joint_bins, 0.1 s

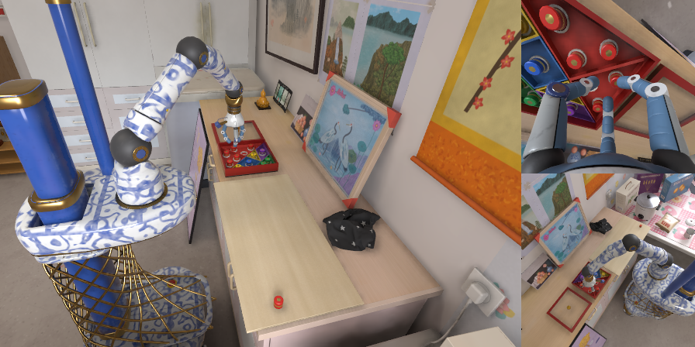R joints -34 42 15 90 -11 47 -37, 428 374 72, 0 5 -100, 0 100 5, 31, tips 0 -24 146, 20 12 146, -21 12 146. Torso joints 524. Base. Camera 223 -821 723, 22 79 -56, 97 -25 4

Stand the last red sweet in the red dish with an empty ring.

137 119 128 145 129 120 123 56 128 128 128 128 128 128 128 128 128 128 128 128 128
